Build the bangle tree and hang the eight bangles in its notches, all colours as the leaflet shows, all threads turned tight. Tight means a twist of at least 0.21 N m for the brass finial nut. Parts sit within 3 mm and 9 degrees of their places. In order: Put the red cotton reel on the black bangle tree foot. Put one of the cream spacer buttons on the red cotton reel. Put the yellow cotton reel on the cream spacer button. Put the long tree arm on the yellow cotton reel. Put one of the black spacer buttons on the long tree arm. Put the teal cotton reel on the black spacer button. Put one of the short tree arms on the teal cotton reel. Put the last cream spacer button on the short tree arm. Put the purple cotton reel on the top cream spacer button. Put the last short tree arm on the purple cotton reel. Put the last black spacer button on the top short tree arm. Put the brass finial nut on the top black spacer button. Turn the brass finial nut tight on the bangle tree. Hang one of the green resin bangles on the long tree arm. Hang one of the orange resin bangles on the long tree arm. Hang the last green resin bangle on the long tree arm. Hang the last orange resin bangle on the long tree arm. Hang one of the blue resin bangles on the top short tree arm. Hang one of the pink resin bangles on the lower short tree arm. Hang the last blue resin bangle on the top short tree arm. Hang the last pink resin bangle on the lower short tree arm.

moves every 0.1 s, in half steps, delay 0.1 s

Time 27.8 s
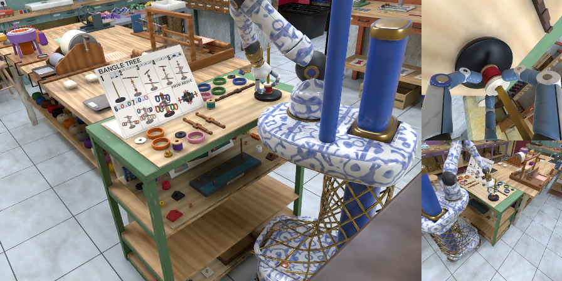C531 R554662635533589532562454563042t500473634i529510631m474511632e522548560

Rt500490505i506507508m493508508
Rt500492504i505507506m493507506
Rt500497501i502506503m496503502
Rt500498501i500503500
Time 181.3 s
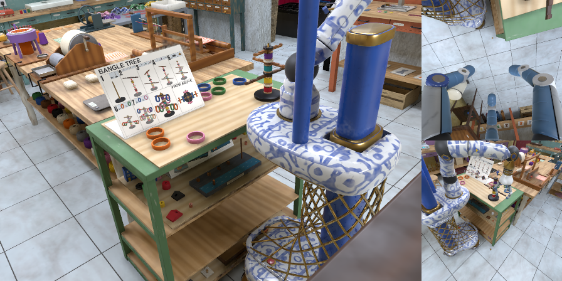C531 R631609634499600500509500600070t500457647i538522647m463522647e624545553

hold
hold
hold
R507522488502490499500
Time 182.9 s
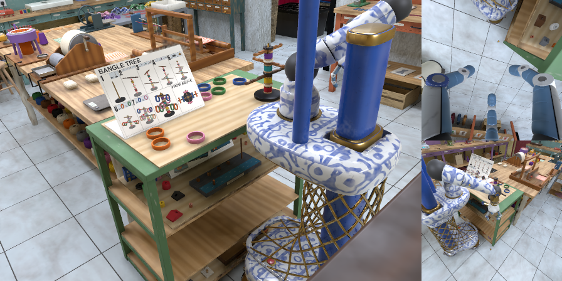C531 R640662617500600500449500586070t500457647i538521647m463522647e642566543

R499602498500462500500e524562522
R499600498500462500500e522564522
R499602498502464499500e517564522
R497602499501464497500e514564524
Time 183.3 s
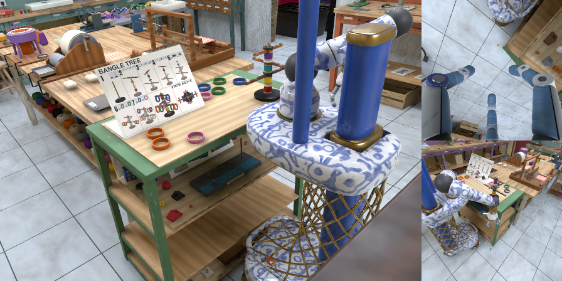C531 R640685617500600500427500568070t500457647i538521647m463522647e648580548

R499600498501464497500e511566524
R499600498502464499500e508568523
R499602498502464499500e504568524
R499602498501464497500e502572521
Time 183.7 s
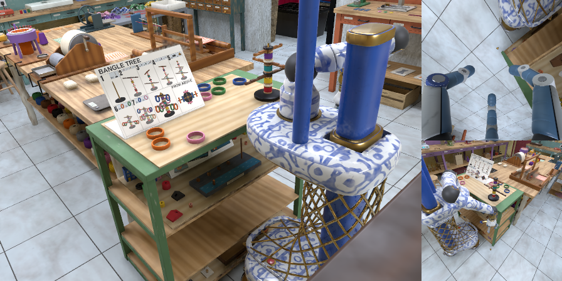C531 R639707617500600500411500546070t500457647i538521647m463522647e651595553

R499596498501466497500
R499578498502472499500
R500558500502478499500
R500530500
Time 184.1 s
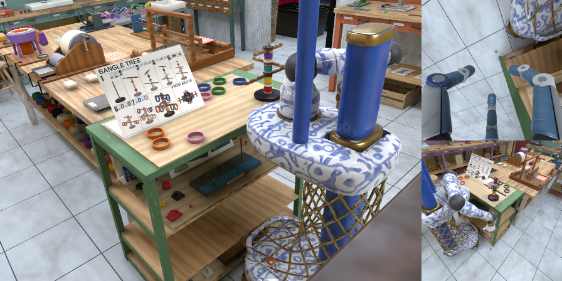C531 R638728616500600499402500522070t500457647i538521647m463522647e650609558

hold
R501500502502500499500
hold
hold
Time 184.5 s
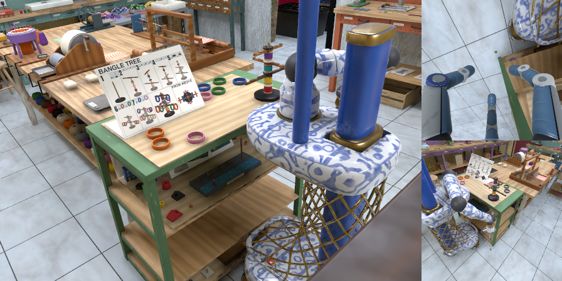C531 R639731616500600500401500517070t500457647i538521647m463522647e650612560

R500502500
R500508500e501512497
R500516500e501522494
R500522500e501524497
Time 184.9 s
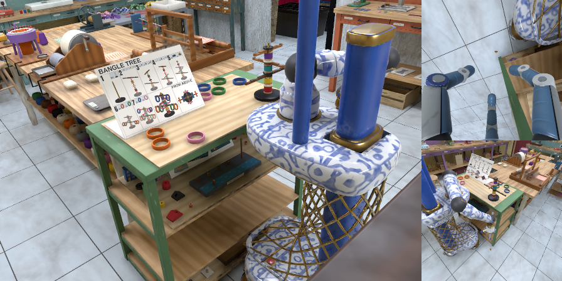C531 R639733616500600500401500517070t500457647i538521647m463522647e650613559

R500528500e500526500
R500534500e500532500
R500540500e499538503
R500544500e499542503
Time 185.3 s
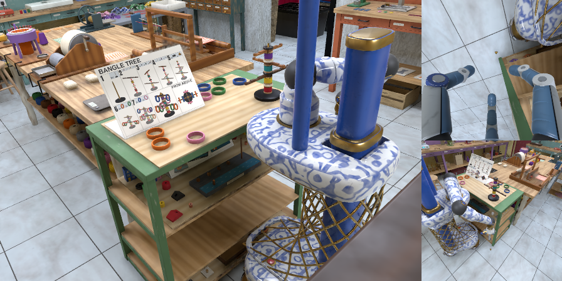C531 R639740616500600500401500517070t500457647i538521647m463522647e650619559

R500548500e500546500
R500546500e500548500
R500544500e500546500
R500544500e500544500
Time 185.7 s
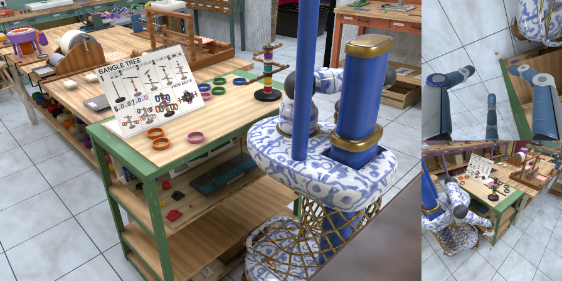C531 R639750616500600500401500517070t500457647i538521647m463522647e650629560

R500542500e500542500
R499542498e500542500
R499542498e500542500
R500540500e500540500
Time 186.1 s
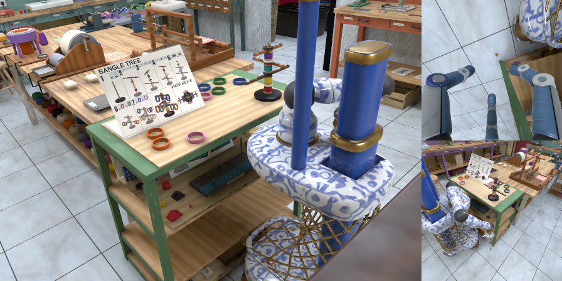C531 R639760616500600500401500517070t500457647i538521647m463522647e650638560

R500538500e500540500
R500536500e500538500
R500536500e500538500
R500538500e500538500
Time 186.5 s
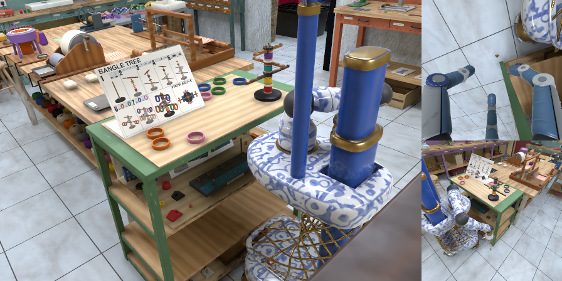C531 R639768616500600500401500517070t500457647i538521647m463522647e650647559

R500538500e499538503
R500538500e500538500
R500536500e500538500
R500534500e500536500
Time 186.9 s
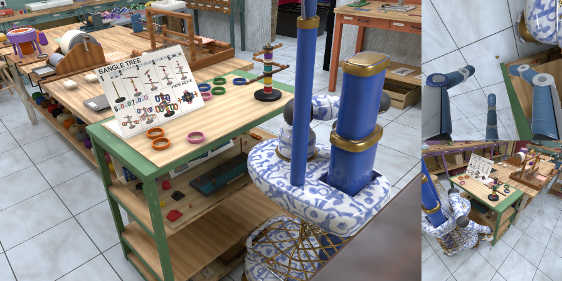C531 R639776616500600500401500517070t500457647i538521647m463522647e650655560

R500534500e500536500
R500534500e500534500
R500534500e499534503
R500534500e500536500
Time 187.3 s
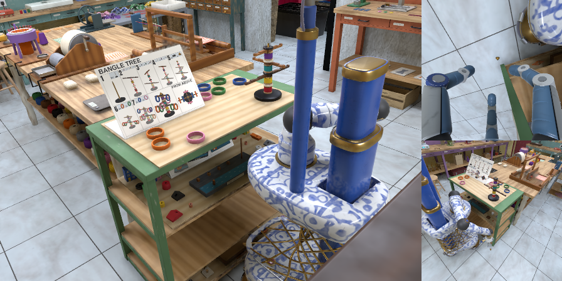C531 R639784616500600500401500517070t500457647i538521647m463522647e650663559

R500532500e500534500
R500530500e500532500
R500530500e500532500
R500532500e500532500
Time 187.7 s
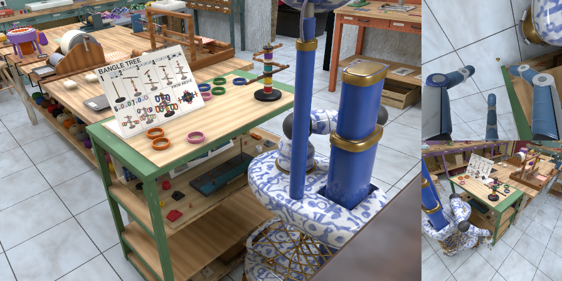C531 R639791616500600500401500517070t500457647i538521647m463522647e650670559

R498534501e499534503
R498536501e501536502
R500540500e500542500
R502540499e500540500
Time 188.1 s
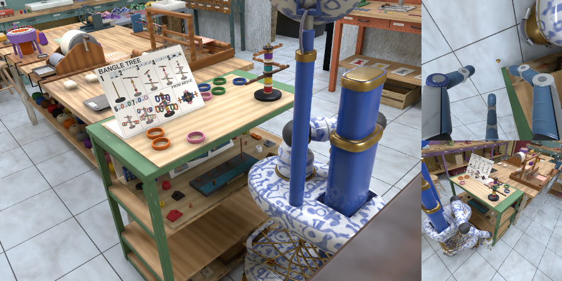C531 R639799616500600500401500517070t500457647i538521647m463522647e650678560

R500536500e500536500
R500534500e500536500
R500534500e500536500
R500536500e500538500
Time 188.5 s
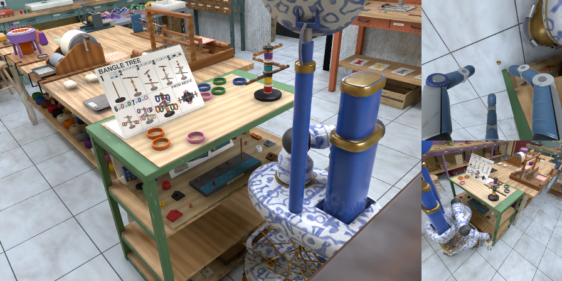C531 R639807616500600500401500517070t500457647i538521647m463522647e650686560

R500538500e500538500
R500538500e500538500
R500536500e500536500
R500534500e500534500
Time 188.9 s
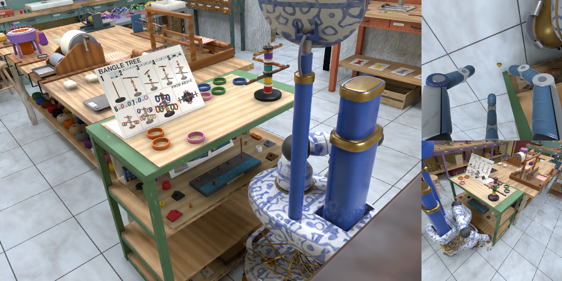C531 R639815616500600500401500517070t500457647i538521647m463522647e650694560

R500534500e500534500
R500534500e500534500
R500532500e500534500
R500530500e500532500
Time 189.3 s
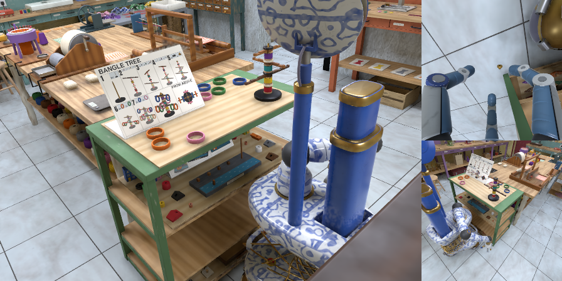C531 R639822616500600500401500517070t500457647i538521647m463522647e650702560

R499532498e500532500
R499532498e500532500
R500526500e502528499
R501518502e502524499
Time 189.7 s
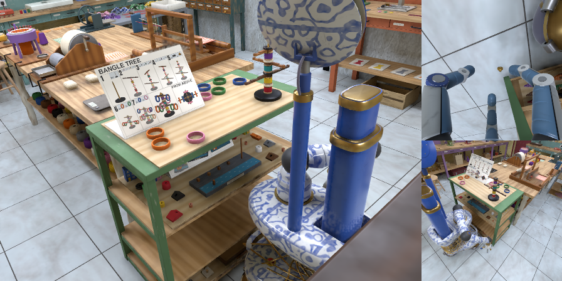C531 R639829616500600500401500517070t500457647i538521647m463522647e650708559

R500512500e502514499
R500506500e500508500
Re500504500
hold
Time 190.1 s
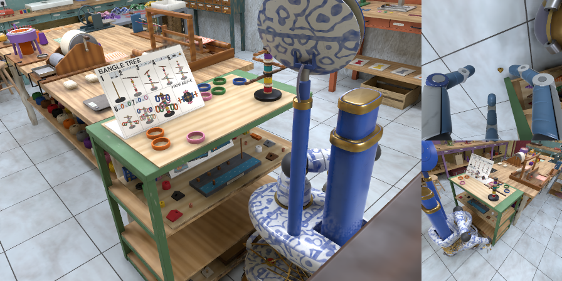C531 R639831616500600500401500517070t500457647i538521647m463522647e650712559

hold
hold
R486522507500498500500t500501500i499499500m501499500
R472546516500496500500t500505500i495498500m504497500
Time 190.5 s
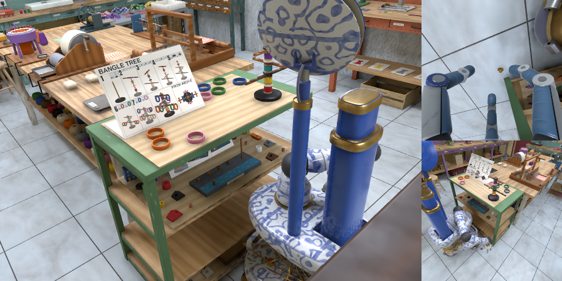C531 R639832616500600500401500517070t500457647i538521647m463522647e650712559

R462568523499494498500e480556538
R456582527499492498500t500505500i495497500m504497500e470572544
R452588530500492500500i497498499m504498499e464574546
R456588527500494500500t500506499i492495498m508495498e459574542
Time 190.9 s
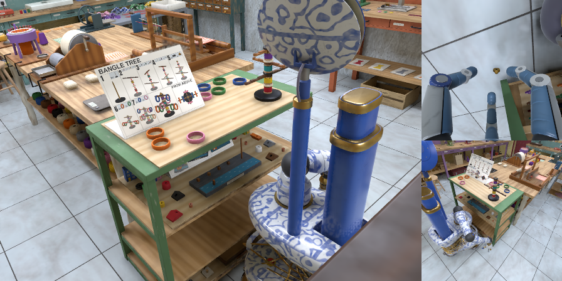C531 R630847622500600499401500511060t500463647i533519647m467519647e646723567

R465586523502496499500t500502500i498499500m502499500
R475580520502498499500t500500501i501500501m499501501e452554544
R486568514t500498501e455538545
R493552512t500499500e463528535
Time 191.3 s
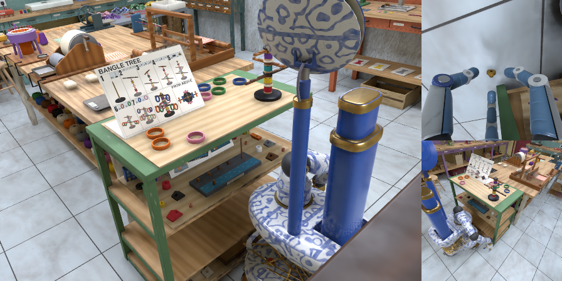C531 R623865627500600499400500509054t500465647i530517647m470517647e636738577

R499528506e481514518
hold
R501500502
hold
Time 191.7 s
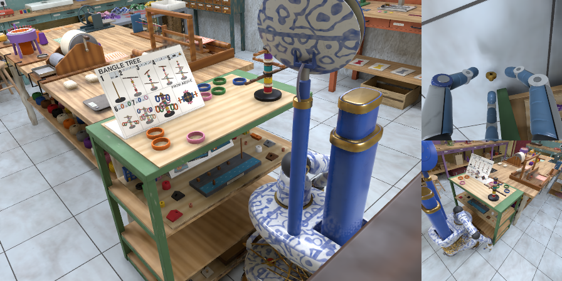C531 R623870628500600500400500509056t500464647i531518647m469518647e631742581

R498502501
R499516503507500503500e496510498
R499534506513500505500e491520497
R499540506516502506500e488526496
R501536504513502505500e487526495
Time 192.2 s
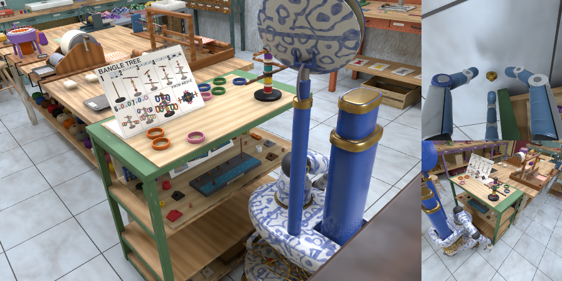C531 R622874628498600504400498509056t500464647i531517647m469518647e630744581

R502522503509500503500e491516497
hold
hold
hold
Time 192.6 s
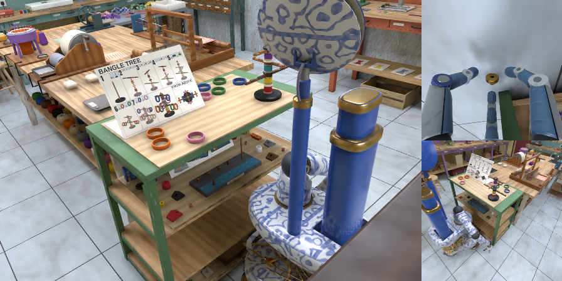C531 R622879630495599511401494509056t500464647i531517647m469518647e628748580

R500510500
R499518498
R502514492e493506504
R507504486e502492506
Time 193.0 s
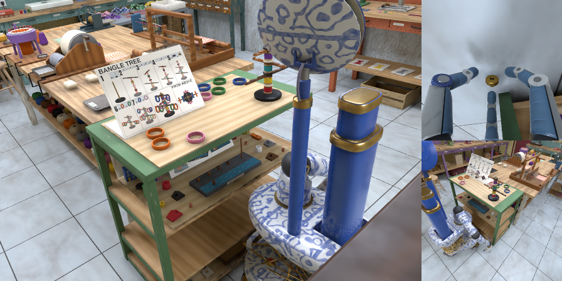C531 R622881629495599511401494509056t500464647i531517647m469518647e627750580

R508500483
R509500482
R508500483
R508498483
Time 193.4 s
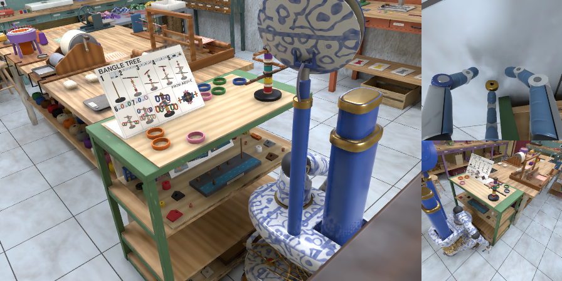C531 R624882626495599511401494509056t500464647i531517647m468518647e628748580

R506486484
R505474489
R498466504493500497500
R488464522488500496500
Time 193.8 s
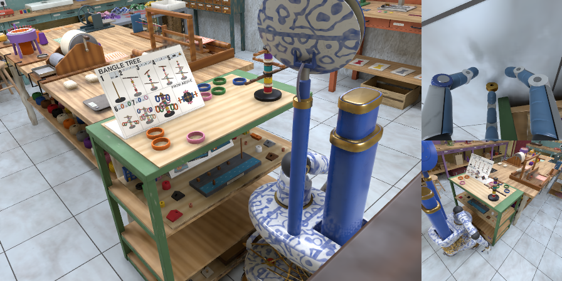C531 R625879623495599512401494509056t500464647i531517647m468518647e630744580

R482470534484500494500
R483480536484500494500
R487490523
R496496508
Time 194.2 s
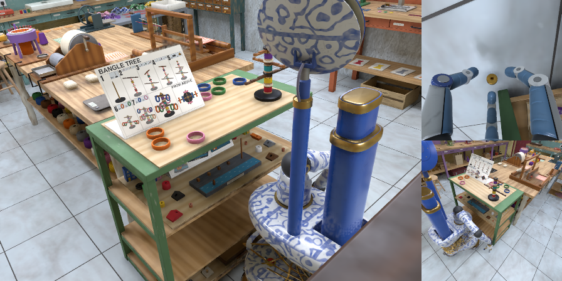C531 R623873629500600502400499509056t500464647i531518647m468518647e627739588

hold
hold
R501514502508498504500t500497500i502502500m498501500
R501530502516498506500t500492500i507504500m494504500
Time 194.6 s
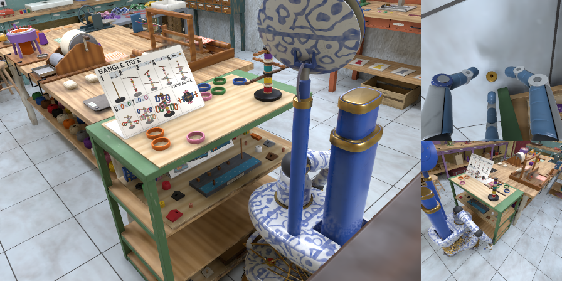C531 R622872630500600501400500509056t500464647i531517647m468518647e626739589

R501532502516498506500t500488500i510506500m490506500
R501530502511498505500t500491500
R501526502507500503500
R500524500
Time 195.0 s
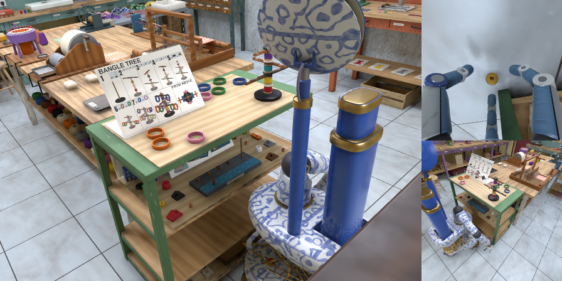C531 R622879630495599510400494507076t500453647i539523647m460523647e626746584

R501522502m499500500
R500520500
R500512500
hold
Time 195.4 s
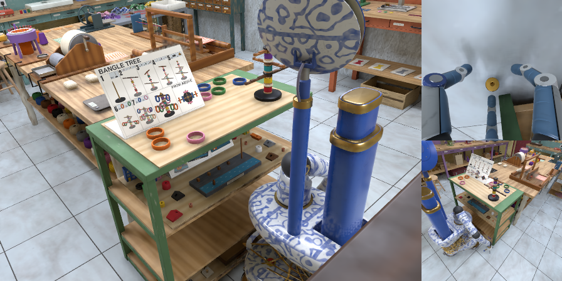C531 R622884630494599511400494507079t500452647i541524647m458524647e624752582

hold
hold
R503500493
R505502487
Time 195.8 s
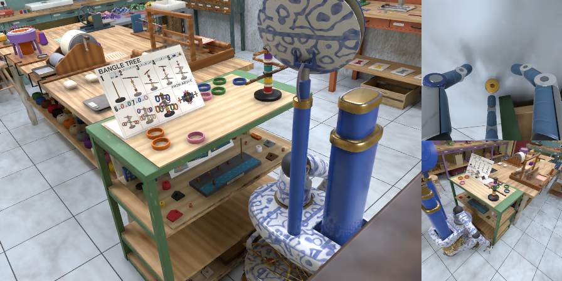C531 R622884630495599511400494507080t500452647i541524647m458524647e623752582

R507498486
R507494486e509486503
R509494484
R507494486
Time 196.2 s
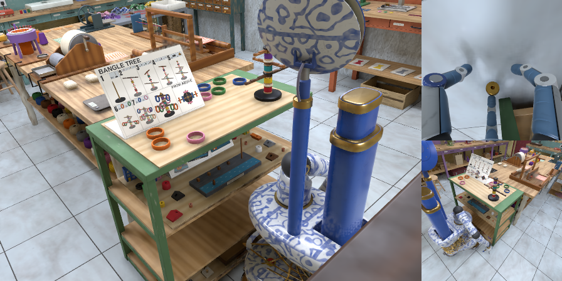C531 R624884627495599511400494507080t500452647i541524647m458524647e625750581

R507494486
R507494486
R507496486
R506498484
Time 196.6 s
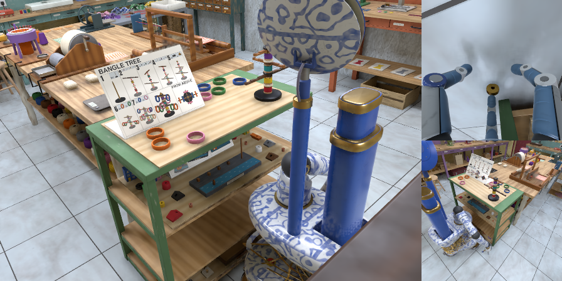C531 R625882624495599511400494507080t500452647i541524647m458524647e627748581

R509498484
R508500483
R508500483m501499500
R508500483
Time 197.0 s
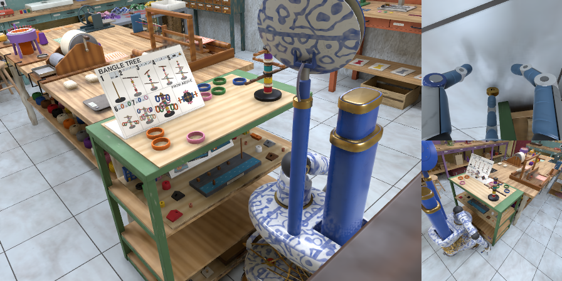C531 R627882620495599511400494507080t500452647i541524647m458524647e629746579

R508500483
R508500483
R508500483
R509500484
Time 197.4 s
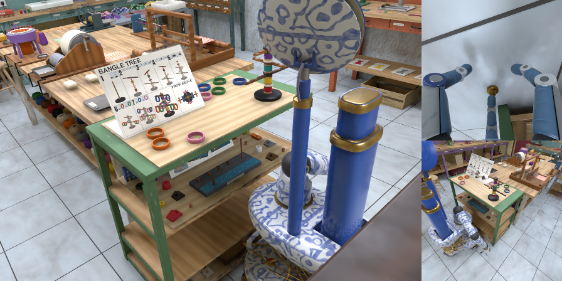C531 R628882617495599511400494507080t500452647i541524647m458524647e631745578

R506500491
hold
hold
R500482500t500503500i497499500m502499500
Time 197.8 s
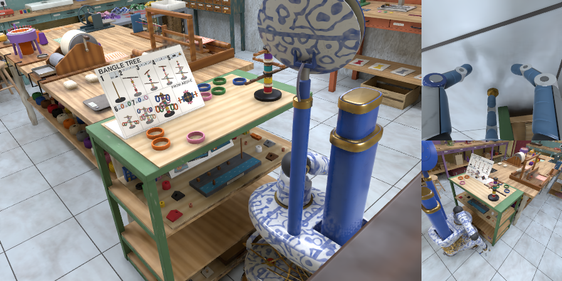C531 R629882615495599511400494507080t500452647i541524647m458524647e632745577

R498468501499500498500t500508500i493496500m507496500
R490470517493500497500t500512500i490494500m511494500
R479480533491500497500t500512500i489494500m511494500
R474488547489500495500i493496500e477502527
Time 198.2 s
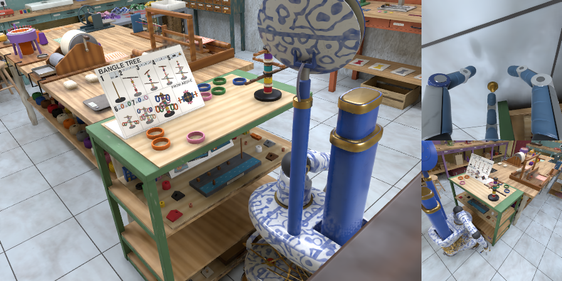C531 R628877617496600509400495508062t500462647i534519647m466520647e631739582

R475492548489500495500t500505499i494497498m506497498e473508525
R476496543491500497500t500502500i498499500m502499500
R479496533492500498500t500502499i497498499m503498499
R488498518496498498500t500506498i493496498m507496498
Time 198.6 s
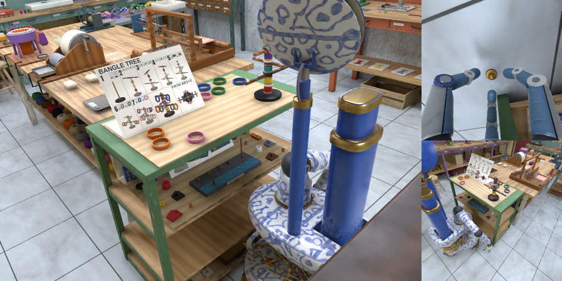C531 R623876627499600501400499508048t500468646i527516646m472516646e626740588

R497498507499498498500t500501500i500499500m500499500
R500500500t500503500i496497499m504498499
R500500500t500499501i502501501m498501501
Rt500502500i497499500m503498500
Rt500498501i502502501m498501501
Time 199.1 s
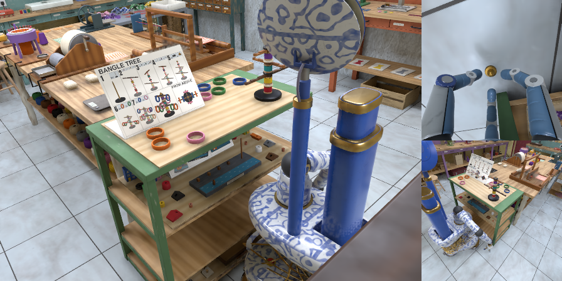C531 R622875628500600500400500507039t500472646i523514646m476514646e624741590

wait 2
R500516507t500505500i497498500m503498500
R501532512t500504499i496497499m504498499
R500538507t500502500i499499500m501500500
R499536503t500501500i499499500m501500500
